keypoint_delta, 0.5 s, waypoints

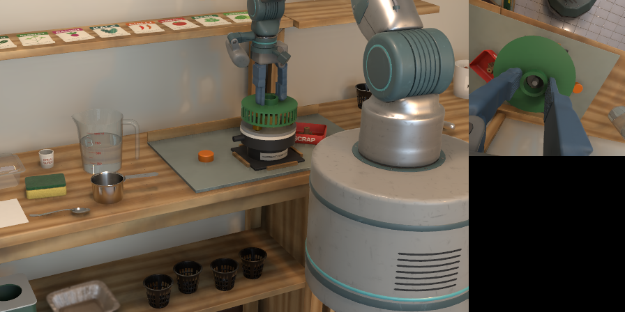R 83 691 1922, -1 100 1, -90 0 -44, 45. Base. Camera 867, 1 41 91, 100 -2 0

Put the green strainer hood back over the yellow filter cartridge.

R500511500491501496509501505 B500500500
